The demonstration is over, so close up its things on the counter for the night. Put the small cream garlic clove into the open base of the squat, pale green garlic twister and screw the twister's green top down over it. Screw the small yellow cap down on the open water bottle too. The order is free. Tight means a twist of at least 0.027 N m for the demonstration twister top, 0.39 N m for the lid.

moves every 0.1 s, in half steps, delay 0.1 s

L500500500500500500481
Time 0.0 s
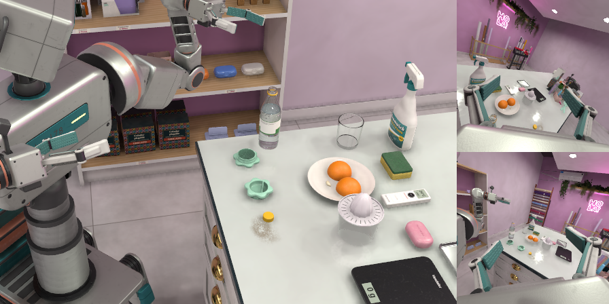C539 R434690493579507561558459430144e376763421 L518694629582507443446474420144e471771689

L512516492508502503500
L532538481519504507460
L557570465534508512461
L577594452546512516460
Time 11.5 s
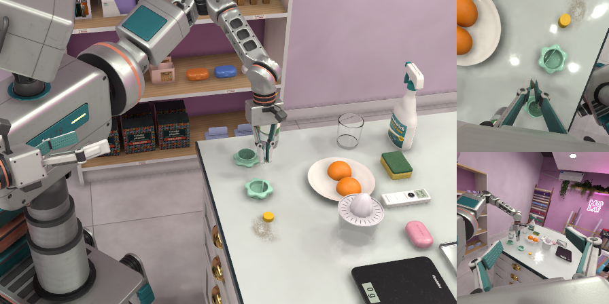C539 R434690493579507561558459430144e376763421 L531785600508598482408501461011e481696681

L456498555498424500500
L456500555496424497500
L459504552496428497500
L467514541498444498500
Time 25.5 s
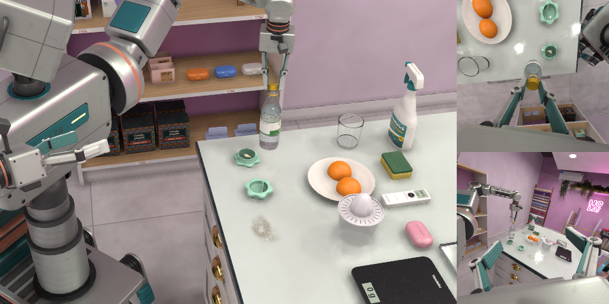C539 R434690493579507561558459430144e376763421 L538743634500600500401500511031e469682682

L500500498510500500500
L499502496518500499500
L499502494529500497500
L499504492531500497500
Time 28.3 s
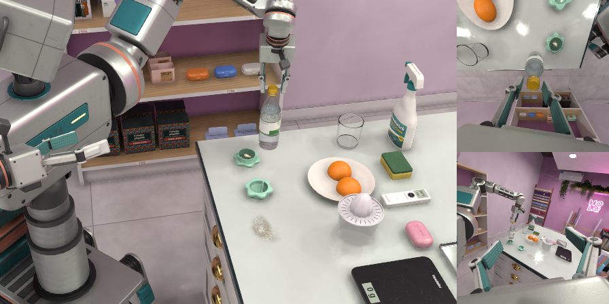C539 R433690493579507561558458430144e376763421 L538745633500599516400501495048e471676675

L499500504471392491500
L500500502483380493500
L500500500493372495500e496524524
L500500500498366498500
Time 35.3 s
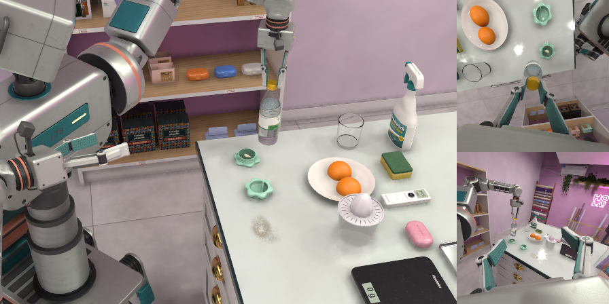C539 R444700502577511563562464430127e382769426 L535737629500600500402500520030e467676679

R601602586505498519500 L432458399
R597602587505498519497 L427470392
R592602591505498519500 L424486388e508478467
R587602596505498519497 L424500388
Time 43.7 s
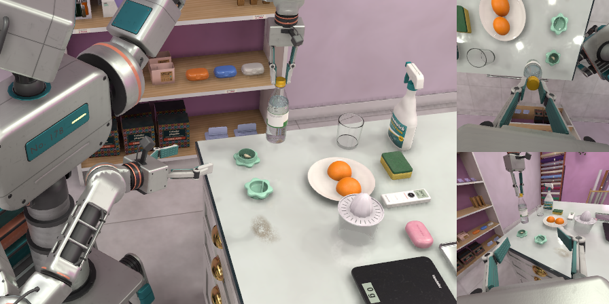C539 R481743544569527567572488431115e398758432 L545738633500600500401500484030e473680677

L510542514
L504534503
L500522500
L500512500
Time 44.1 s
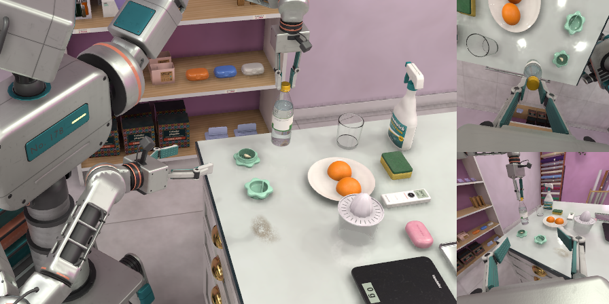C539 R481743544569527567572488432115e398758432 L547745636500600501403500477030e475683679

hold
hold
hold
L500504500498500500532
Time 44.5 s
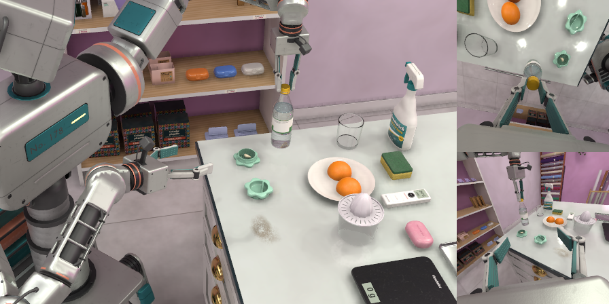C539 R481743544569527567572488432115e398758432 L547746636500600501403500477030e475683679

hold
hold
hold
hold
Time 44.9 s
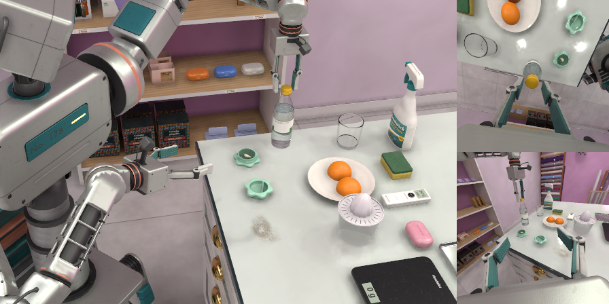C539 R481743544569527567572488432115e398758432 L547746636500600500403500477063e475684680

hold
L500494498500498500500
L501472496500496500500
L500448486500488500500
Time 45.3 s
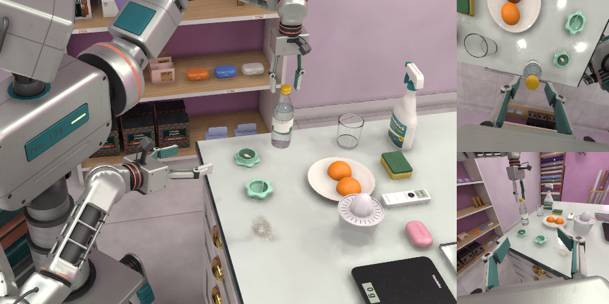C539 R481743544569527567572488432115e398758432 L547746636500600500403500477063e474684679

L502448462500466500500
L503464436500442500500
L505488414500422502500
L507500402500414500514e534482445
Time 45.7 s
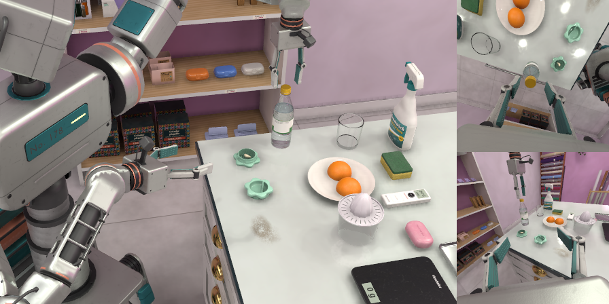C539 R481743544569527567572488431115e398758432 L547739630500600500409500458063e476678673

L503508399500410500500e535488447
L499514398500408500528
L492528403498408500500
L486542406498408500513
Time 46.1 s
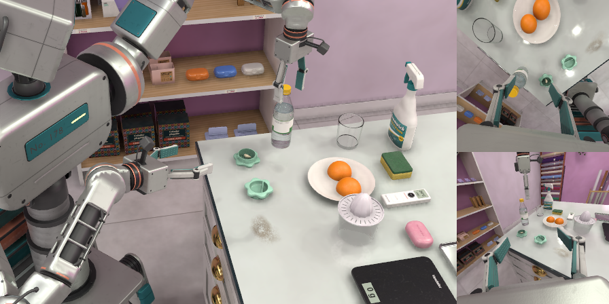C539 R481743544569527567572488431115e398758432 L548740614500600501440501420091e482676663

L475558408498408498500
L466570411498408498500
L456586413498408498500e528518478
L449598416498408500500
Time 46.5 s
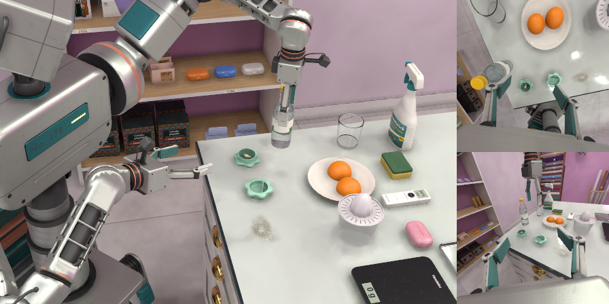C539 R481743544569527567572488431115e398758432 L544749599500600501487501401104e486677658

L443612419498406500500
L438618423498408500500
L436622424498410500500
L439618431496418499500
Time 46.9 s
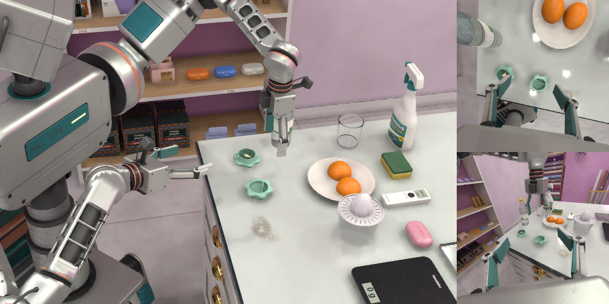C539 R481743544569527567572488431115e398758432 L535767586500600502537501407104e491680652

L454600448496436499500e532528469
L471576469496460499500
L486546485498480500500
L495526495
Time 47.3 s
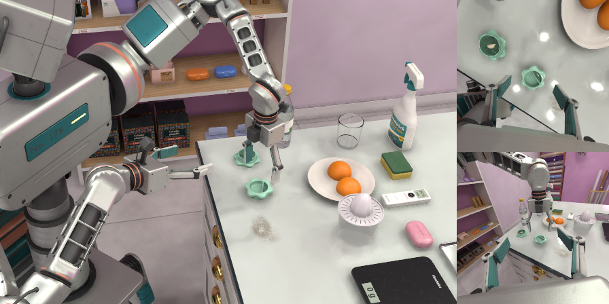C539 R481743544569527567572488431115e398758432 L528782578500600501566500425104e496683648

hold
hold
hold
L500500500
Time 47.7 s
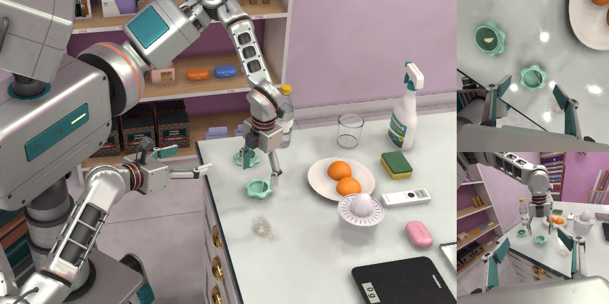C539 R481743544569527567572488432115e398758432 L528784577500600500567500426104e496684647

hold
L500500500500498500500
hold
L500500500
hold
L500510500
L500530500
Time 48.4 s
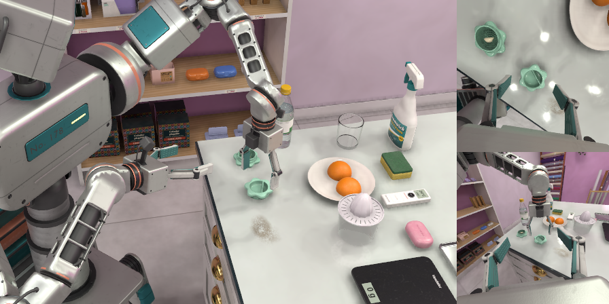C539 R481743544569527567572488432115e398758432 L528784577500600500568500427104e496684647

L500546500
L500554500
L500550498498502500500
L500542500
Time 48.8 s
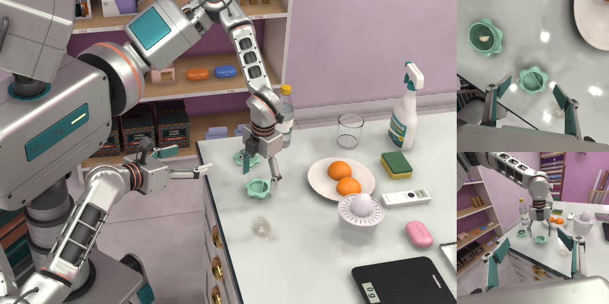C539 R481743544569527567572488431115e398758432 L528791577500600501568500427104e499687646

L500532500
hold
hold
hold
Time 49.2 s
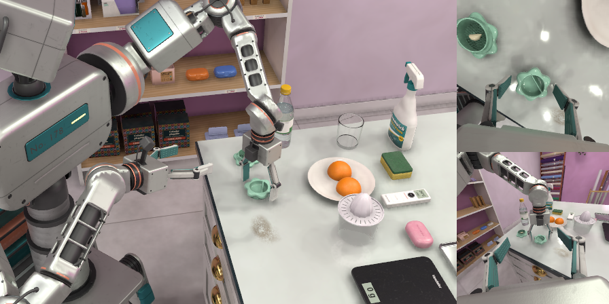C539 R481743544569527567572488432115e398758432 L528796577500600500567500426104e500689645

L500500500500500500460
L500500500500500500460
L500500500500500500460
L500500500500500500460
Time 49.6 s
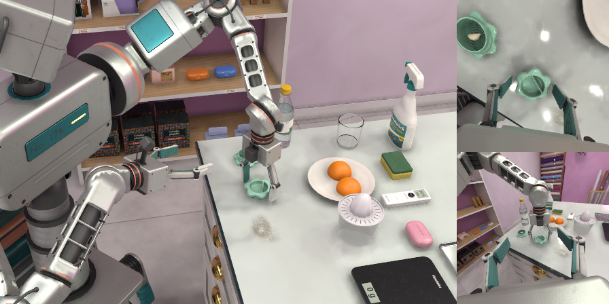C539 R481743544569527567572488432115e398758432 L528796577500600500567500426079e500689645

L500500500500500500477
hold
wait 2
L500470500
L499442504500496500500
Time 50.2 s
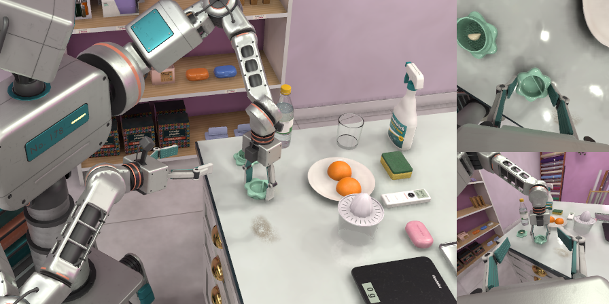C539 R481743544569527567572488432115e398758432 L528796577500600500567500426076e500689645

L497422518500482500500e472472536
L492428537500466500500
L488452561500446502500
L485474579500432502500
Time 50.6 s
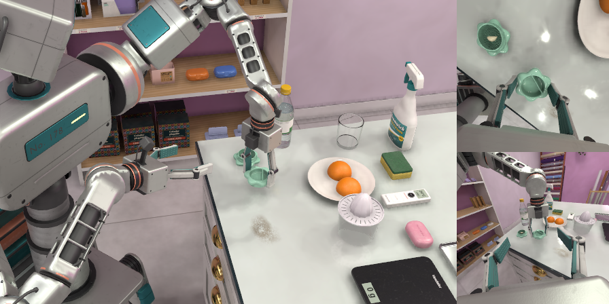C539 R481743544569527567572488432115e398758432 L527784582501600499578499437076e494685653

L481490588502422502500
L480498592502420500500
L480500592502418500500
L480500592502418500500e455524584
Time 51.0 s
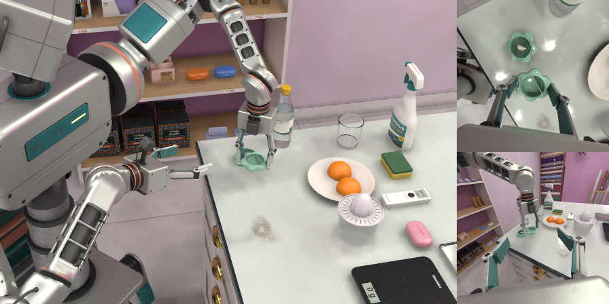C539 R481743544569527567572488432115e398758432 L524783596500600499597499476076e488686666

L481500590502420502500e454528581
L481502586502424502500
L484506570502438502500
L489508551502454500500
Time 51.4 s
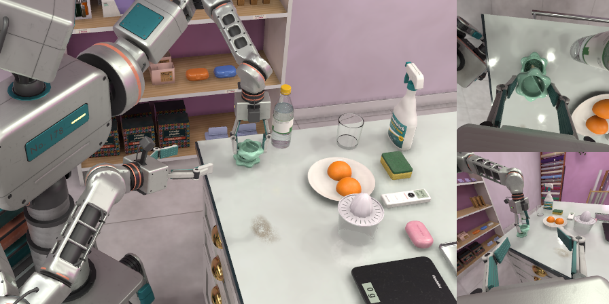C539 R481743544569527567572488432115e398758432 L521783610500600498598500518076e480691680

L493506531504472501500
L497504516
L499502508502494500500
hold
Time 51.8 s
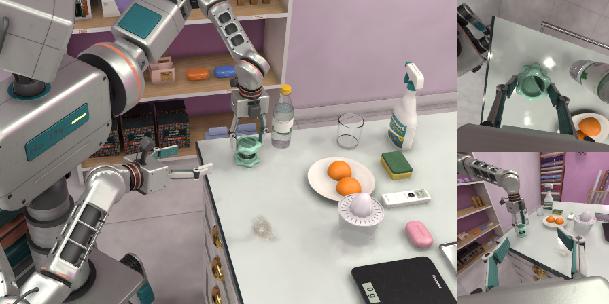C539 R481743544569527567572488432115e398758432 L520784614500600500595500530076e478692682

hold
hold
hold
L502514498
L502526498
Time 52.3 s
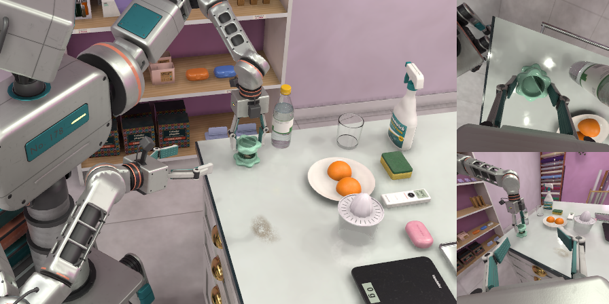C539 R481743544569527567572488432115e398758432 L520785614500600500595500530076e478692682

L502534498
L502530500
L500524500
L500518500500502500500
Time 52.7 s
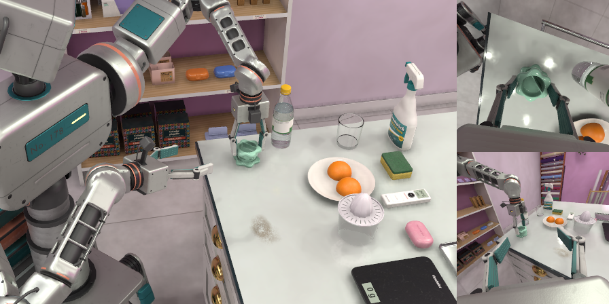C539 R481743544569527567572488432115e398758432 L520790614500600500595500530076e480694682

L500514500500516500500
L500510500500532500500
L500508500500544498500
L500510502500550498500
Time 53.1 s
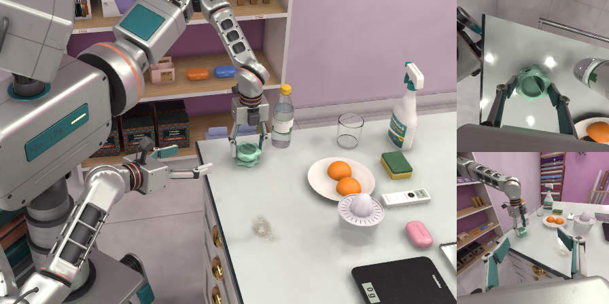C539 R481743544569527567572488432115e398758432 L520791614500600500598500518076e481694681

L500510502500552498500
L500514502500554500500
L500514502500554500500
L500514502500558500500
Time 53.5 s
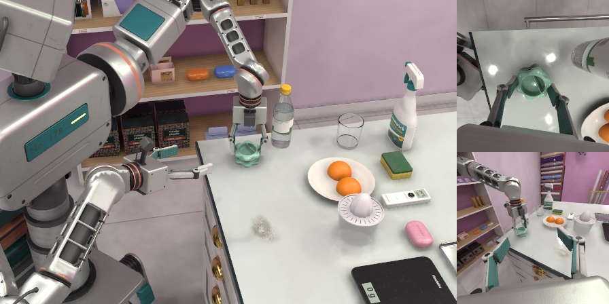C539 R481743544569527567572488432115e398758432 L520792614500600500599500489074e481694681

L500510502500578500500
L500510502500604498500
L500508502500626498500
L500508502500634498500
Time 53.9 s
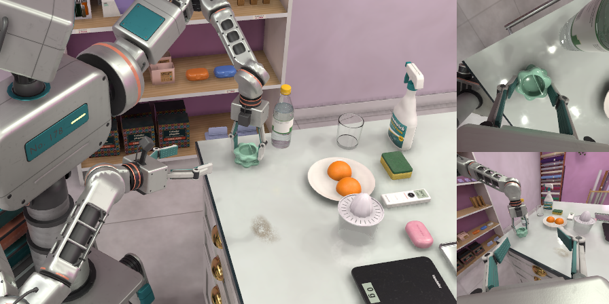C539 R481743544569527567572488432115e398758432 L520792614500600499582500443074e481693681

L500508500500638498500
L502508500500638498500
L502508500500640498500
L502508500498638498500
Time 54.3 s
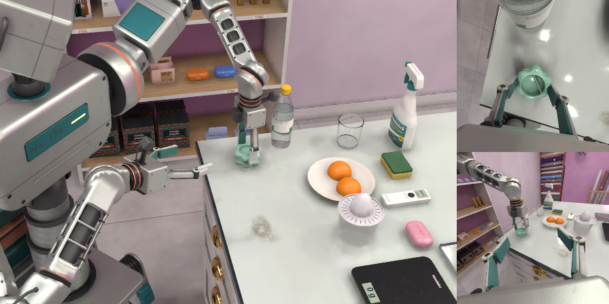C539 R481743544569527567572488432115e398758432 L520792614500600500520500402074e481691679

L502508500498638498500
L502508500498632498500
L502508498498598498500
hold
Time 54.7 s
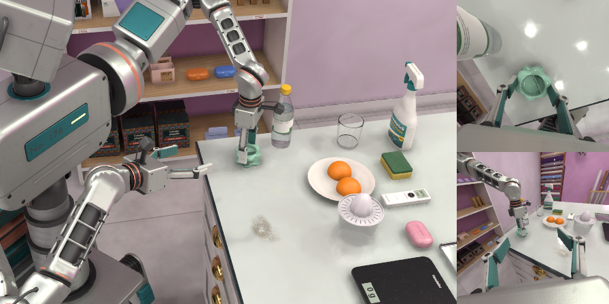C539 R481743544569527567572488432115e398758432 L520792614500600500451500413074e480690679

L500508500500522500500
hold
hold
hold
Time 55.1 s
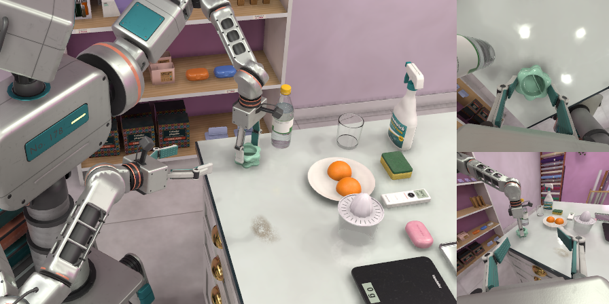C539 R481743544569527567572488432115e398758432 L520792614500600500443500418074e480690678

L502510500498516500500
L502512498498532500500
L502512498500546500500
L502512498500550500500
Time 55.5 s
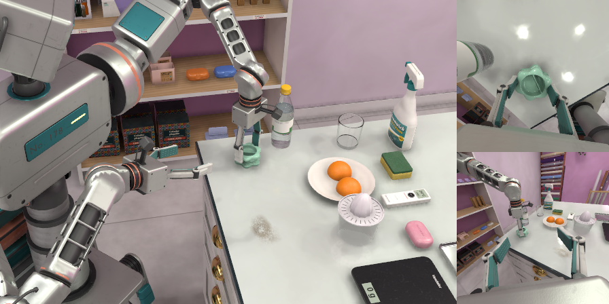C539 R480743544569527567572488432115e398758432 L520792614500600500433500426074e481690678

L502512500500552500500
L502512500498552500500
L502512500498552500500
L502512500498552500500
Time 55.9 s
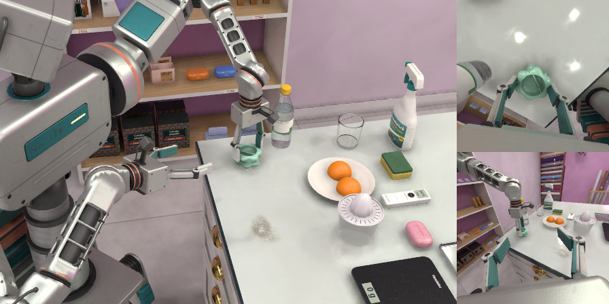C539 R480743544569527567572488432115e398758432 L520792614500600500415500447074e481689678

L502512500500552500500
L502512500500550500500
L502512500498536500500
hold
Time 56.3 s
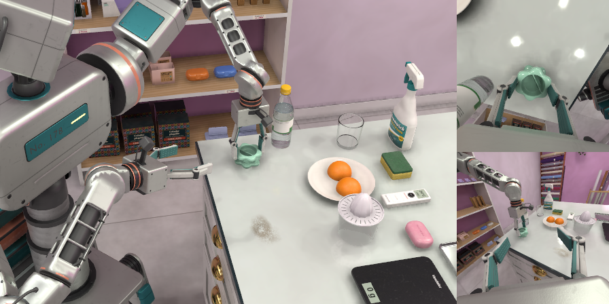C539 R480743544569527567572488432115e398758432 L521792614500600500404500472074e481689678

L502512500498508500500
hold
hold
hold
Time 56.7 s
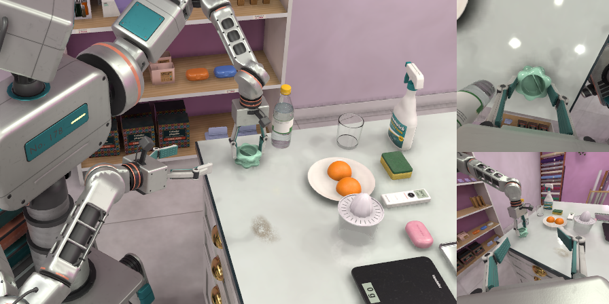C539 R480743544569527567572488432115e398758432 L521792614500600500403500475074e481689678

hold
L502512500500516500500
L502512500500534500500
L502512500498548500500
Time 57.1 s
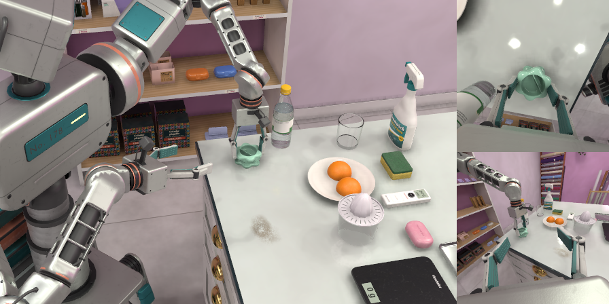C539 R480743544569527567572488432115e398758432 L521792614500600500402500482074e481689677

L502512500498552500500
L502512500498554500500
L502512500500554500500
L502512500500554500500
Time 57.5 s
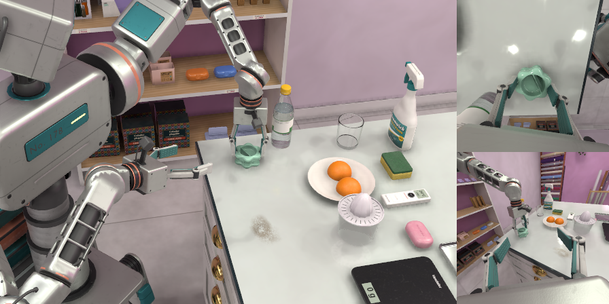C539 R480743544569527567572488432115e398758432 L521792614500600500401500510074e481689677

L502512500500554500500
L502512500498554500500
L502512502498554500500
L502512502500554500500
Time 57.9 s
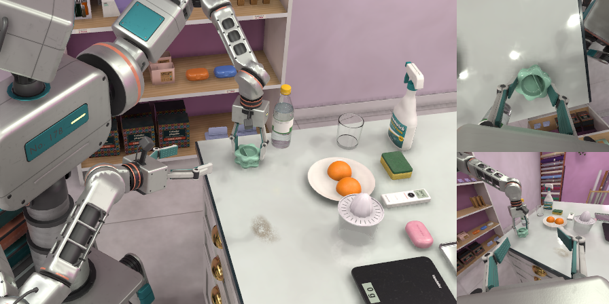C539 R480743544569527567572488432115e398758432 L521792613500600500408500539074e481688677

L502512502500552500500
L502512500500538500500
hold
hold
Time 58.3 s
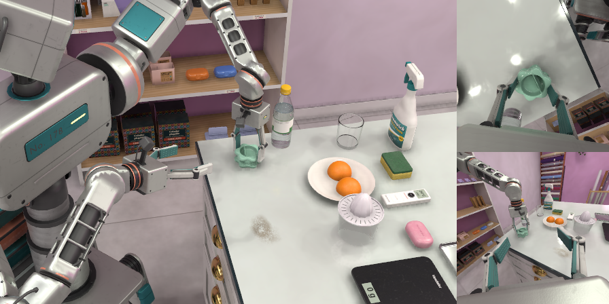C539 R480743544569527567572488432115e398758432 L521792613501600500419500558074e481688677

hold
hold
L502512502498502502530
hold
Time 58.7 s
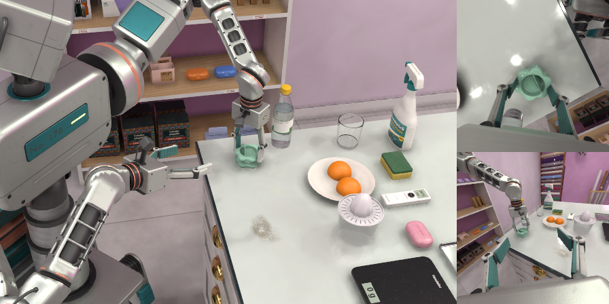C539 R480743544569527567572488432115e398758432 L521792613501600500419500559074e481688677

hold
L502510502500502500500
L500500500
hold
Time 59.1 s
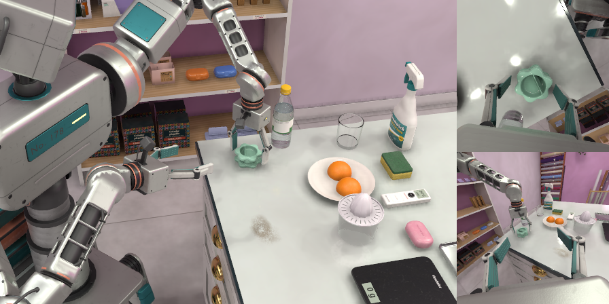C539 R481743544569527567572488432115e398758432 L521794614500600500420500560104e481689677

L500494500
L500474500
L498444500
L486414502499500494500
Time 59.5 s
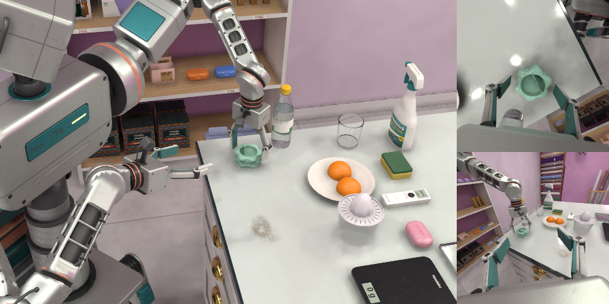C539 R481743544569527567572488432115e398758432 L521790614500600500420500560104e480687677

L473398504498500487500
L453396504498500475500
L436400505497500469500
L430408506498500465500
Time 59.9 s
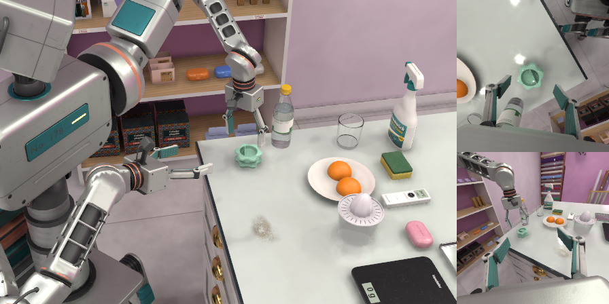C539 R481743544569527567572488432115e398758432 L515774614511599498421510560104e467680683

L432418507499500467500
L446436505500500474500
L461456503499498482500
L477476502
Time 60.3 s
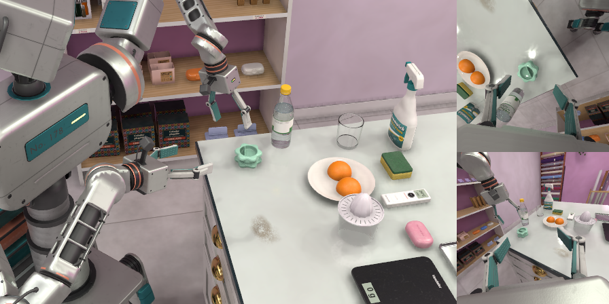C539 R481743544569527567572488432115e398758432 L506762615528596497423524560104e450676689

L489490502501500496500
hold
hold
hold
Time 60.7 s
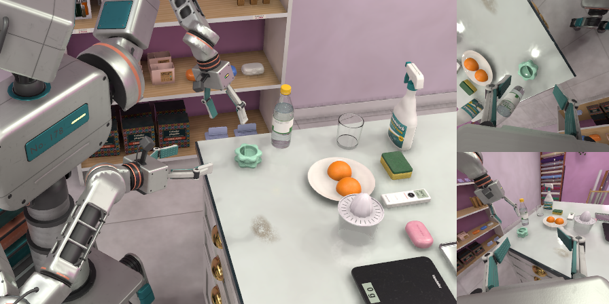C539 R481743544569527567572488432115e398758432 L504761615530595498424525560104e448676689

hold
hold
hold
hold
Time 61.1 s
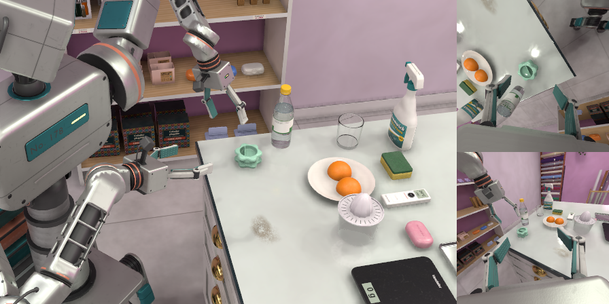C539 R481743544569527567572488432115e398758432 L504761615530595498424525560104e448676689

hold
hold
hold
hold
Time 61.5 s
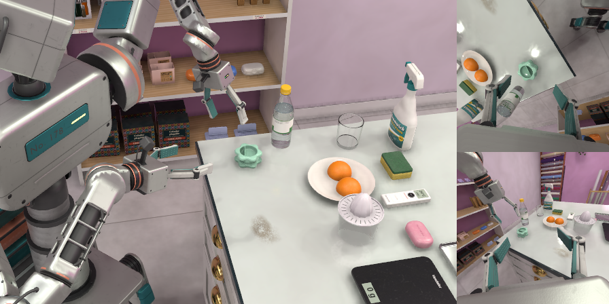C539 R481743544569527567572488432115e398758432 L504761615530595498424525560104e448676689

done
